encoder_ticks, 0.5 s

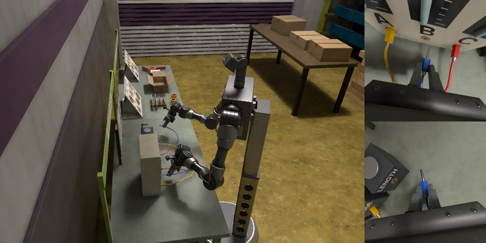R joints 19 -2 6 88 3 -80 5, 615 -282 89, 44 2 -90, -21 -97 -12, 15. L joints 2 21 -26 114 -37 -90 89, 426 230 55, 40 17 -90, 39 -92 0, 17. Torso joints 941. Base. Camera 15 1670 1429, 19 -82 -54, -97 -24 2
2259,2022,2122,3052,2077,1133,2104,15,2075,2286,1750,3341,1630,1021,3065,17,941,0,0,2048

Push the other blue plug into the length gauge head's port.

2249,1950,2201,3070,1867,1089,1877,9,2075,2286,1750,3340,1630,1021,3065,9,941,0,0,2048
